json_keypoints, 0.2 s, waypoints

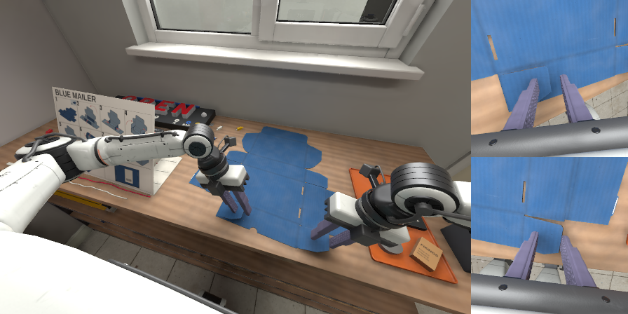R 361 -150 819, 1 15 -99, -7 -99 -15, 38. L 375 84 811, -2 -40 -92, -6 -92 40, 37. Base. Camera 146 25 1276, 67 22 -71, 32 -95 0
{"right": {"points": [359.7, -167.7, 937.2, 363.4, -121.3, 822.9, 359.6, -178.6, 814.2]}, "left": {"points": [378.0, 131.6, 921.0, 373.6, 58.1, 822.0, 377.0, 110.3, 799.5]}, "base": [0.0, 0.0, 0.000]}

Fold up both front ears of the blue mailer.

{"right": {"points": [360.6, -162.3, 960.8, 364.5, -101.7, 853.4, 360.7, -156.6, 837.5]}, "left": {"points": [378.8, 131.5, 915.2, 374.4, 56.9, 817.0, 377.7, 108.9, 793.9]}, "base": [-0.1, -0.1, 0.000]}
